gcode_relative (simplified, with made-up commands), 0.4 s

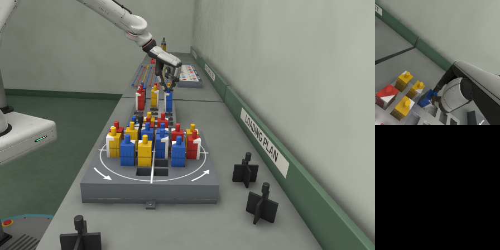R 442 598 145, 5 5 -100, 87 49 7, 1, tips 21 49 176, 23 78 179, 9 64 89, -14 60 80, -31 59 72. Camera 907 -492 443, -29 88 -37, 94 34 7

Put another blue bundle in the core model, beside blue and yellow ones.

G91 G1 X3.9 Y-12.9 Z68.4 A0.0 B0.0 C0.0 S0.4
